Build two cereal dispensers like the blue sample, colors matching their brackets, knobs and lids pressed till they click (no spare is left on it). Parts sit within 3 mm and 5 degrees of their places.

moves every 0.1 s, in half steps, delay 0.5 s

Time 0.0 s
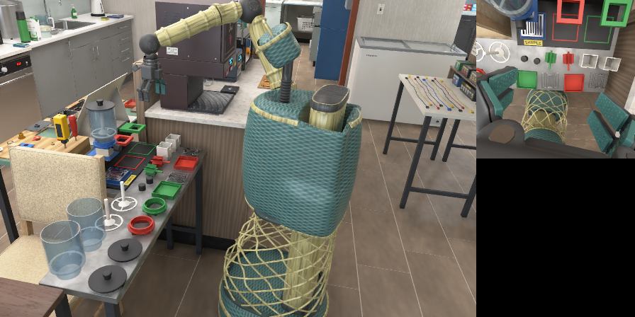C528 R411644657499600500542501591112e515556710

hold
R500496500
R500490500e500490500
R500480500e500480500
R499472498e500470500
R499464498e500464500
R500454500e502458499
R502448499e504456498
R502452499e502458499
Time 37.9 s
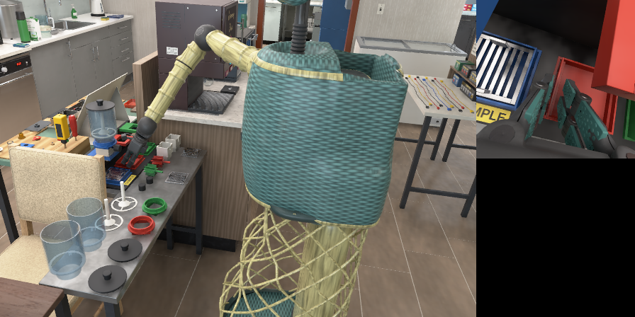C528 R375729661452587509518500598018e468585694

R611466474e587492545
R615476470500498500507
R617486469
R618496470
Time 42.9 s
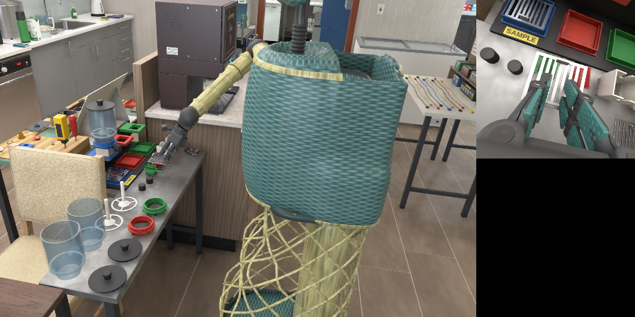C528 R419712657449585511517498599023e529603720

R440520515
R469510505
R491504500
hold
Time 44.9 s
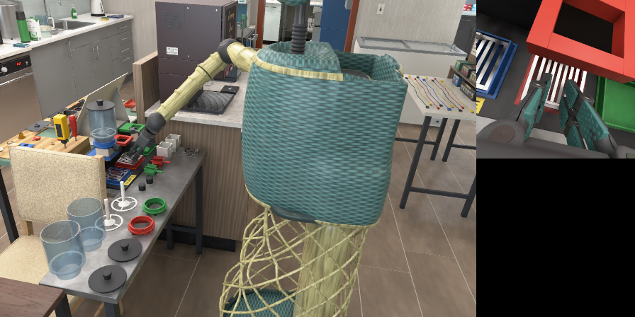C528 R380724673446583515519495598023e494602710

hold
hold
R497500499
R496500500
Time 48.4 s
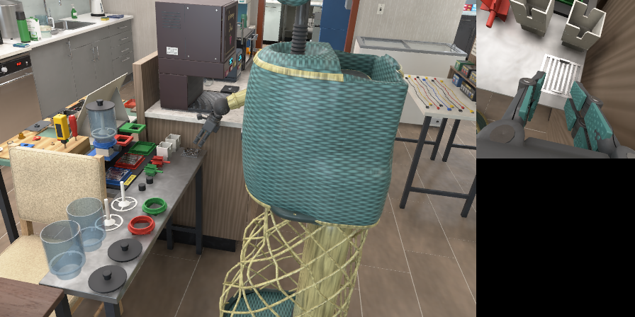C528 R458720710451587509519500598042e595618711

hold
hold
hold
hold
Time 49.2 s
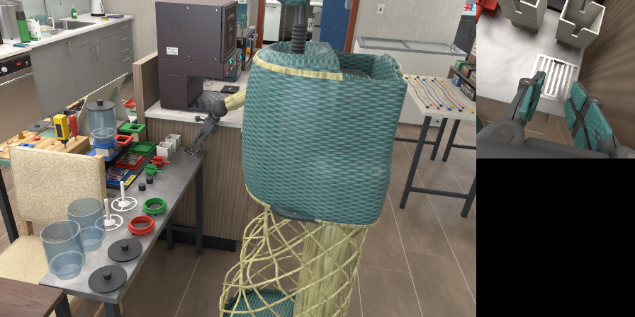C528 R455724713451587509518500598042e591618712

hold
R491516500500500500494
R482532500
R484540499
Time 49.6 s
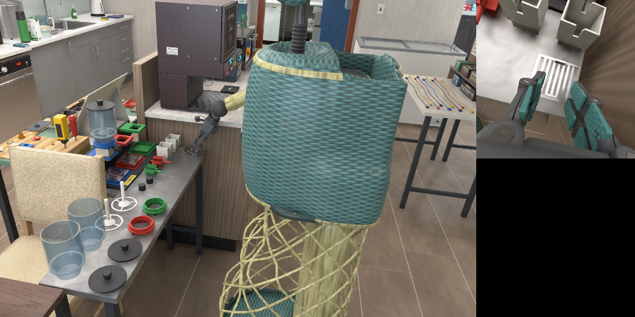C528 R455724713451587509518500598042e590618712

R494540501
R501524502
R500506500
hold
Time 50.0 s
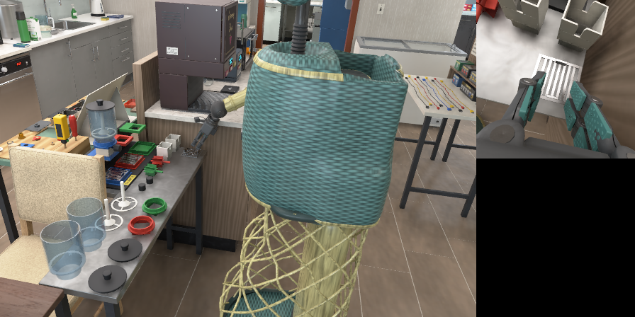C528 R454726713451587509518500598037e589618713

R500496496500500500493
hold
hold
hold
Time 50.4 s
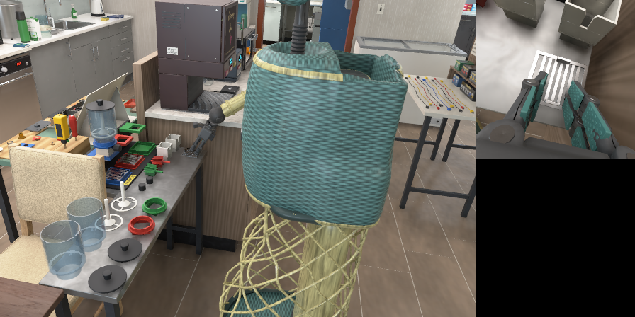C528 R453733713451587509518500598036e582617715

R498498496
hold
hold
R501500497502500499471
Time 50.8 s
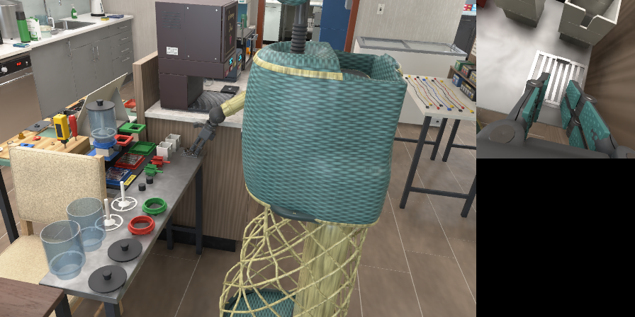C528 R453733713451587509518500598029e582617715

hold
hold
hold
hold
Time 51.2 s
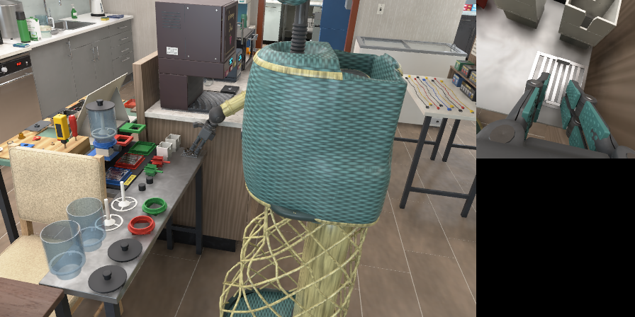C528 R452732713451587509518500598029e582617715

hold
hold
hold
R499502503
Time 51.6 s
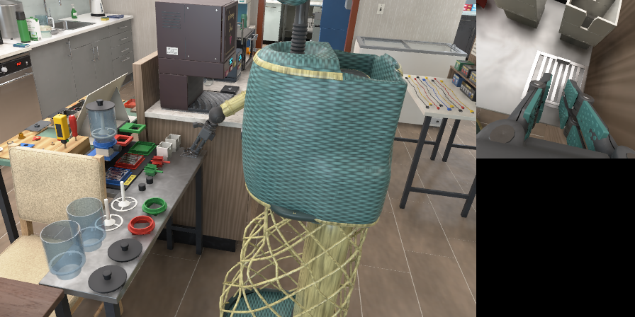C528 R452732713452587509518500598023e582617715

hold
hold
hold
R501480497
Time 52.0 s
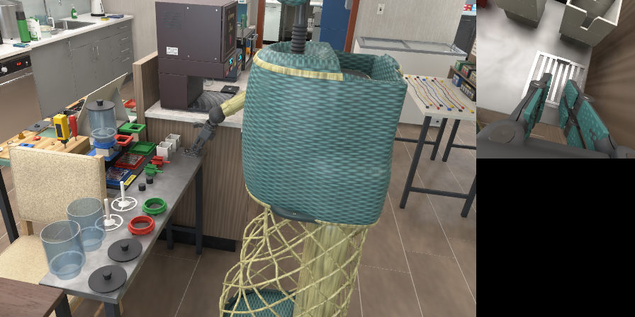C528 R452732713452587509518500598023e582617715

R500456491
R493440470501500502500
R488436447502502504500
R480440427
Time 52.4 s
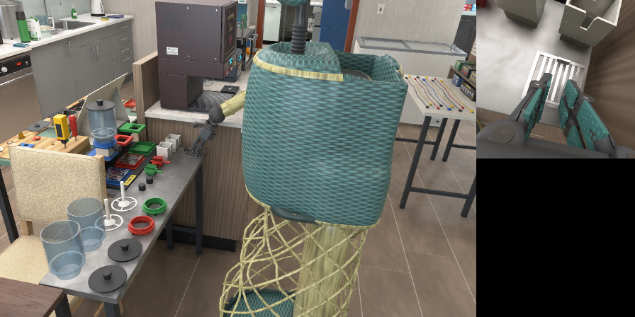C528 R452732713452587509518500598023e582617715

R475444421504500503500
R469448440
R465450471502500504500
R451456505
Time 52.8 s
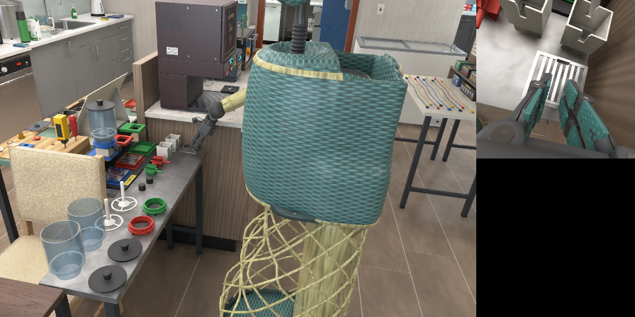C528 R452723710451587510519500598023e586618714

R432460533502498504500
R412470552504498503500
R401484561504500503500
R392502561502502504500
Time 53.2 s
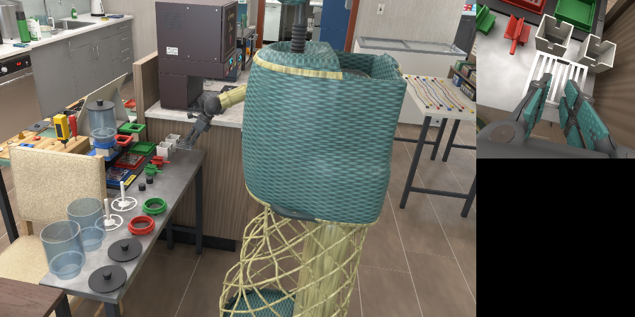C528 R447713697450586512519498598023e585619714

R393518554502502504500
R393530542505500504500
R398540530
R412544509504500503500
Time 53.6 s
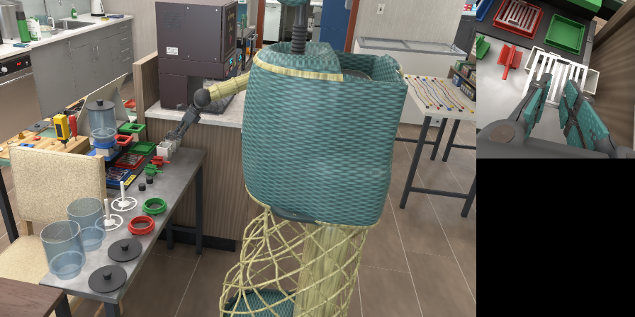C528 R430704703448584512518497598023e575616717

R428540488
R451532467504500503500
R471522457
R489510465
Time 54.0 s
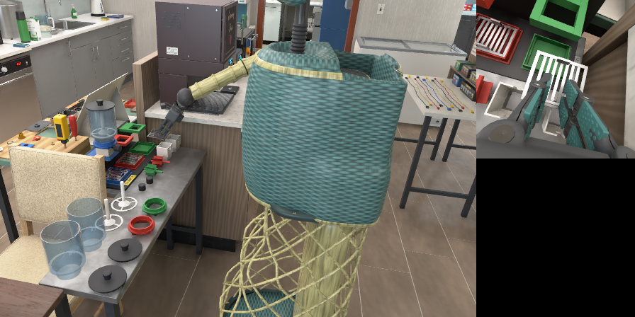C528 R407709715446583514519496598023e548606721

R498502483
hold
hold
R487514505
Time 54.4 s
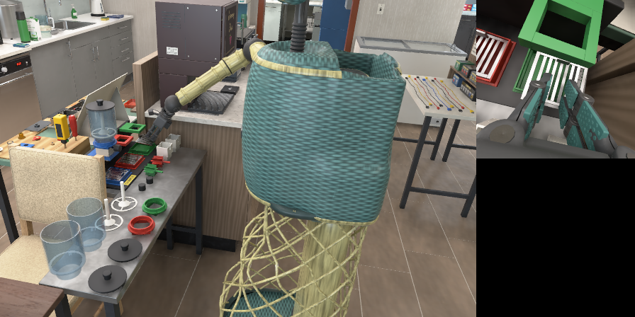C528 R394716715445582515519495598023e524601719

R475524513
R477524512
R492518511
R500516509
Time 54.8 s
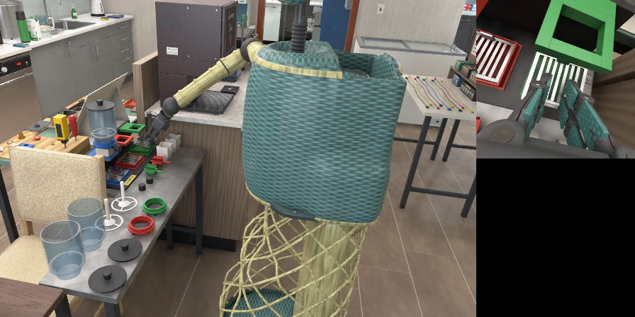C528 R392718710445582515519494598023e521601718

R503516505
R502512495500498500500
R501502488
R502502490496500497500
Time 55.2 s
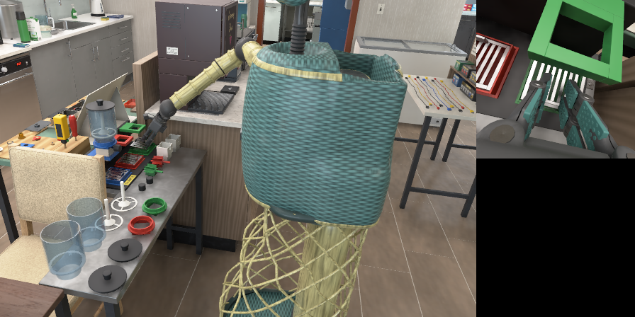C528 R388721711445582515519494598023e515601717

R502506495495500496500
R498508496495500494500
R499508498495500494500e485500497
R500506500492500493500
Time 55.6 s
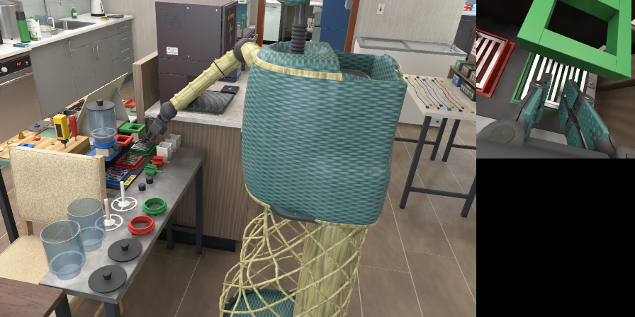C528 R388724712445582515518494598023e513602717

R499508503491500491500
hold
R498506501496500497500
R502506499
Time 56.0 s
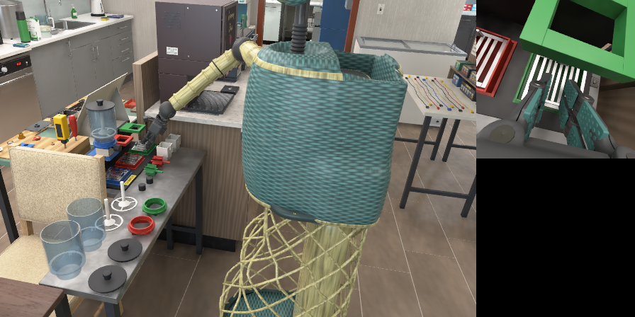C528 R388725712447584513518496598023e511601716

R502504499
hold
hold
R499504498
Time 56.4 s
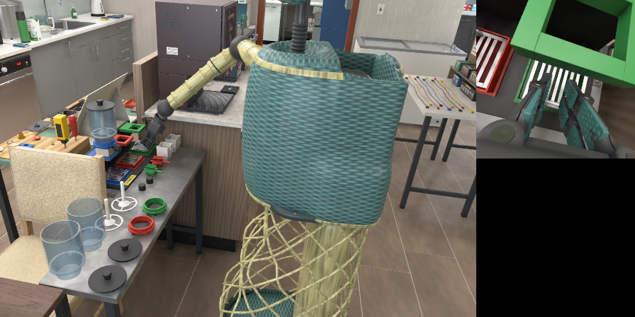C528 R387725712452587510518499598024e508599715

R498504496
hold
R498504496498500501510
hold
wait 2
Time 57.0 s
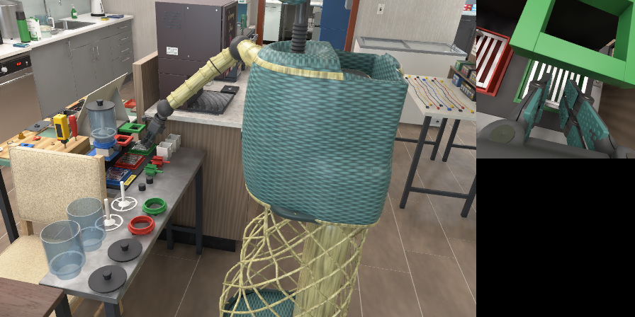C528 R387725712452587510518499598023e508599715

hold
hold
R512488496
R526474493499500498510
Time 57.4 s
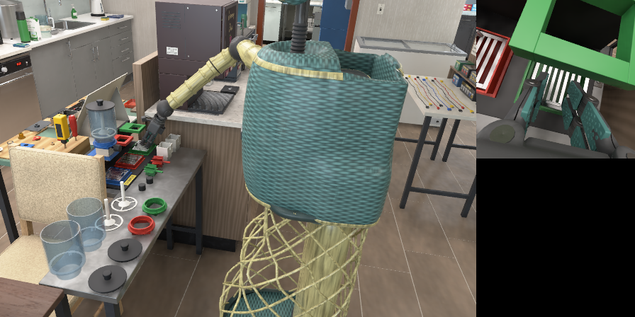C528 R387726712452587509518499598034e508599715

R546458489497500495500
R560450485496500488526
R550446479497502481500
R537448472495502473524
R538456465493502465500
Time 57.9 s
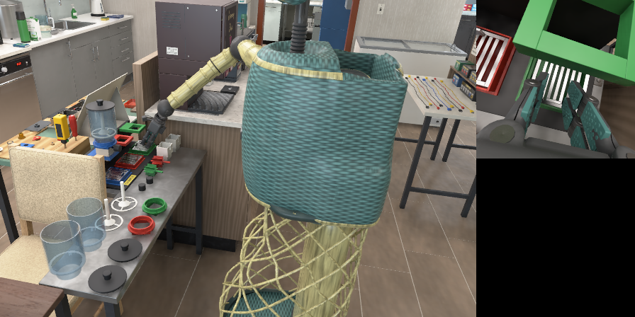C528 R389725711452587509518500598034e509599715

R547464460492504459520
R550470458493504461500e489486497
R546478463494502467500
R533500472495502473500
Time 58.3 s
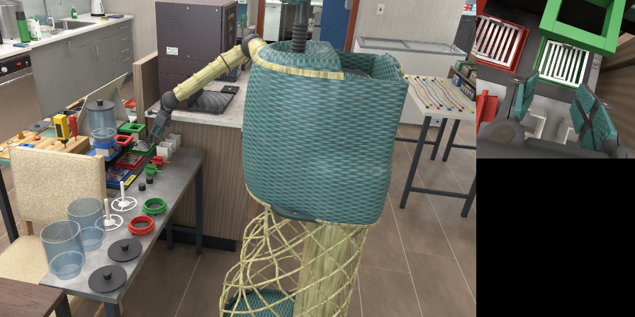C528 R399714708461592507519500598064e522597718

R518518482496502479500
R509538491496500484500
R504542495496500488500
R503528496
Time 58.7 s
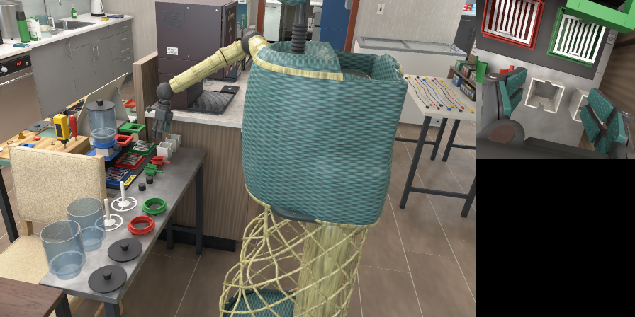C528 R409707700486599503521500598092e522594718

hold
hold
hold
hold
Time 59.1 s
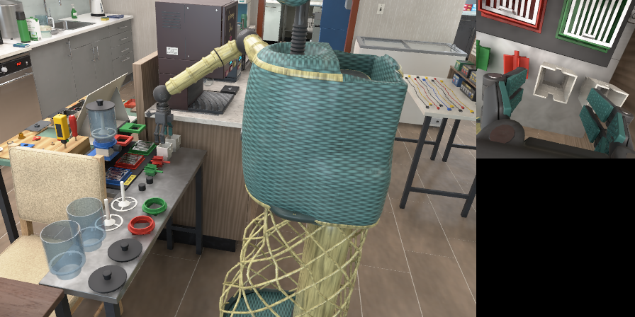C528 R413711697498600500522500598092e516592717

hold
hold
R501496497
hold
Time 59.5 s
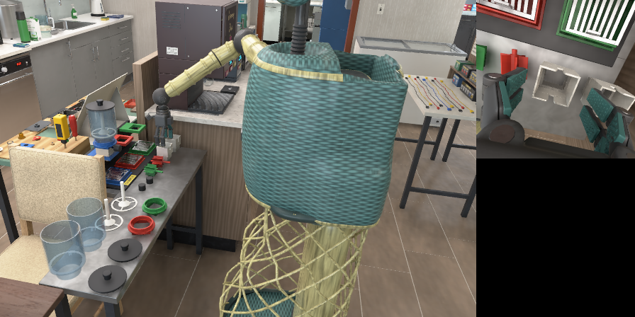C528 R413715697501600499522500598092e512592716

R499498498
hold
hold
R499518498502502499488
R499536498
